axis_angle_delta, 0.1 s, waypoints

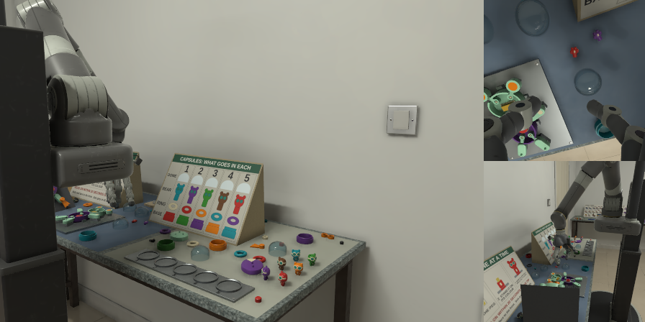R 323 327 91, -7 -2 -100, -28 -96 4, 65, tips 0 -45 176, 30 123 159, 0 43 178, -30 125 157. Base. Camera -376 -929 441, 73 67 -15, 67 -74 1

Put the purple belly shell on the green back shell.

position: 1.1 -7.4 0.0; rotation: -0.06 -0.11 -0.99 15.4; gripper: 6.5; thumb: 0.0 -0.1 0.0; index: 0.0 0.2 -0.2; middle: 0.0 0.0 0.0; ring: 0.0 0.0 0.0
base: 0.1 0.0 0.0
